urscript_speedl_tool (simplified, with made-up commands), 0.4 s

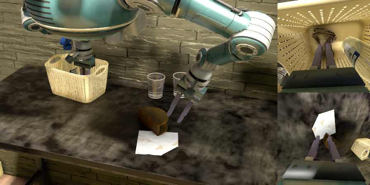R 123 568 962, -33 92 21, -84 -39 38, 28. L -211 647 1316, 0 100 0, -87 0 50, 12. Camera 682, 1 45 89, 100 -1 0

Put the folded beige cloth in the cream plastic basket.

right: speedl(in_tool([0.000, 0.000, 0.000, 0.00, 0.00, 0.00]), a=5)
right: rq_move(166)
left: speedl(in_tool([0.001, 0.001, 0.001, 0.00, 0.00, 0.01]), a=5)
left: rq_move(102)
